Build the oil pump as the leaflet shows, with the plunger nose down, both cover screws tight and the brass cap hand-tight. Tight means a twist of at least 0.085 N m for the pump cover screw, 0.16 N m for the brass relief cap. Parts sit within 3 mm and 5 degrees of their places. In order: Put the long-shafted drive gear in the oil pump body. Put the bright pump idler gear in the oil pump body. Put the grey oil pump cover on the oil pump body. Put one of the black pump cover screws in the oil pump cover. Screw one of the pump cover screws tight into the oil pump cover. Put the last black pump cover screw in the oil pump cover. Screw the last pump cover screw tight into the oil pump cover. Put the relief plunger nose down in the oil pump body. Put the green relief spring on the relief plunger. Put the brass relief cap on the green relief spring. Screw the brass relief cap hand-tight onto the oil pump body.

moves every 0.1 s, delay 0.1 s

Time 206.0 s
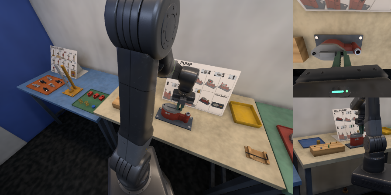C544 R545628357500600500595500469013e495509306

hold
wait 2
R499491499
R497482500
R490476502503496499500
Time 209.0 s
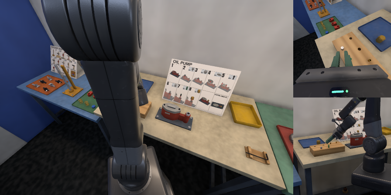C544 R459628374452568556576500565014e482507294

hold
hold
hold
hold
hold
R501499500
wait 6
R497503502500500500516
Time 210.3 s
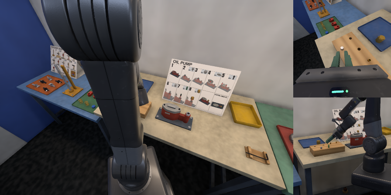C544 R460628374452568556576500565014e482507294

R494507506
R493509508
R493509508
R494508507
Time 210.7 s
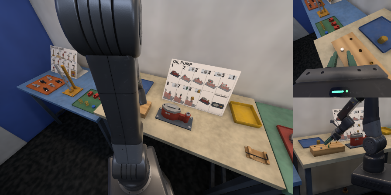C544 R457632377452568556576500565030e482508301

R494508507
R493508507
R493508507
R494507507
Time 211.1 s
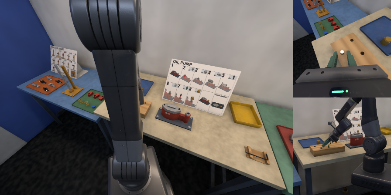C544 R454635380452568556576500565030e482509309

R495506506
R495506505
R496505504
R498503503
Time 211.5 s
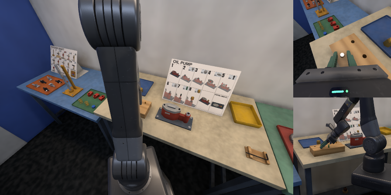C544 R452638382452568556576500565030e481510313

R499500501
hold
hold
R500500499500500500470
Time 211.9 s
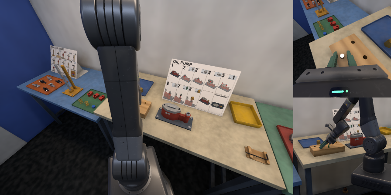C544 R452638383452568556576500565030e481511315

hold
hold
hold
hold
hold
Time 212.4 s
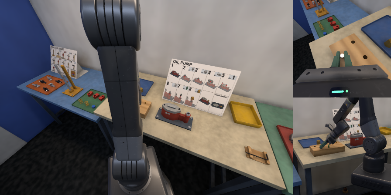C544 R452638383452568556576500565012e481511315

hold
hold
R500490500
R501480500
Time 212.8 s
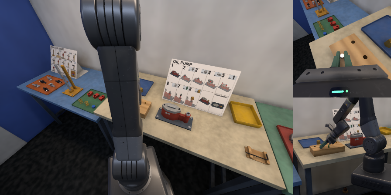C544 R452638383452568556576500565012e481511315

R505469498501501500500
R511463496501504500500
R526466492500508500500
R540474489500512500500
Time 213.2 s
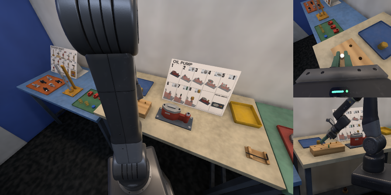C544 R456624382454567558578500562012e482507292

R551485487500516500500
R556494485500518500500
R558499485500518499500
R558500484499518499500
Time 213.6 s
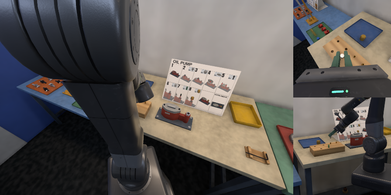C544 R478618376468567567590500543012e481506278

R559499484499519499500
R559499484500519500500
R559500484500519500500
R560500484499519499500
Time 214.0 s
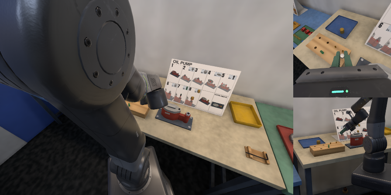C544 R499618371484567573598500521012e478507275

R560499483499518499500
R559499483500518499500
R559499483500519500500
R559499483500519500500
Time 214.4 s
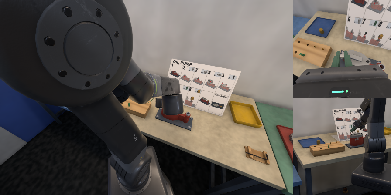C544 R525617363504567574600500495012e477506278

R558499483499518499500
R556500483499517499500
R546507486500515500500
R533514490500511500500
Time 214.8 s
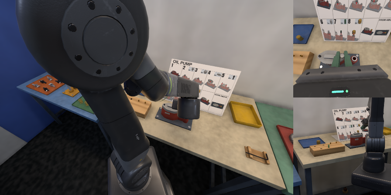C544 R549616356523568570595500469012e482506284

R518516495500506499500
R506513498
R500508499500501500500
hold
